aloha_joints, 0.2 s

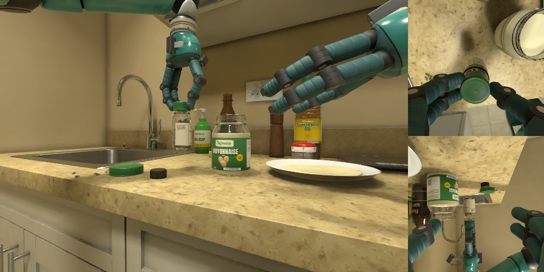R joints 102 67 -65 123 94 -26 -89, 458 59 129, 18 90 -40, -98 19 0, 90, tips 0 -54 145, 12 53 147, -12 53 147. L joints 132 76 -86 85 -69 101 -64, 534 286 154, -1 0 -100, -22 -97 0, 29, tips 0 24 145, 12 -22 146, -12 -23 146. Torso joints 399. Camera 177 43 87, 88 47 -1, 47 -88 0
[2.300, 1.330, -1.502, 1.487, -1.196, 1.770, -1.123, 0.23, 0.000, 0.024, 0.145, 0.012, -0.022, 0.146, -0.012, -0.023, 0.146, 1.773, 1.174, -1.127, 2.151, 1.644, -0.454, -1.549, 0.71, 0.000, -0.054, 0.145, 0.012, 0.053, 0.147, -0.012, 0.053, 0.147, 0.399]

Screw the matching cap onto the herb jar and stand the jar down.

[2.310, 1.336, -1.565, 1.377, -1.212, 1.757, -0.861, 0.12, 0.000, -0.003, 0.133, 0.012, 0.001, 0.137, -0.012, -0.002, 0.138, 1.773, 1.174, -1.127, 2.151, 1.644, -0.454, -1.549, 0.71, 0.000, -0.054, 0.145, 0.012, 0.053, 0.147, -0.012, 0.054, 0.146, 0.399]
